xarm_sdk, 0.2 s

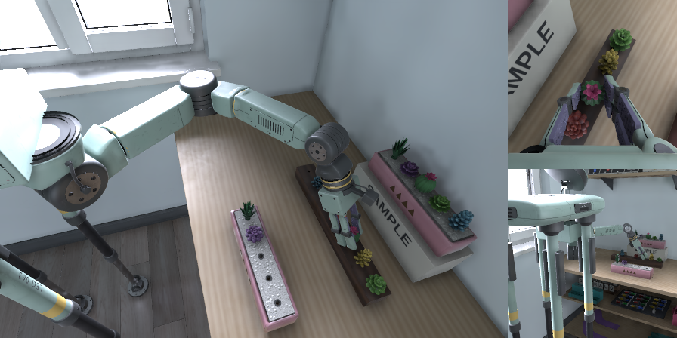R 794 -222 832, 24 -48 -84, -89 -45 0, 38. Base. Camera 447 -439 1423, 24 61 -75, 95 -32 4
arm.set_servo_cartesian([794.3, -222.2, 831.9, -179.8, -32.5, -63.6])
arm.set_gripper_position(267)
base.move(0.0, 0.0, 0.0)

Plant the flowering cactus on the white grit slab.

arm.set_servo_cartesian([794.3, -222.2, 848.9, -179.8, -32.5, -63.6])
arm.set_gripper_position(239)
base.move(-0.2, 0.1, 0.0)
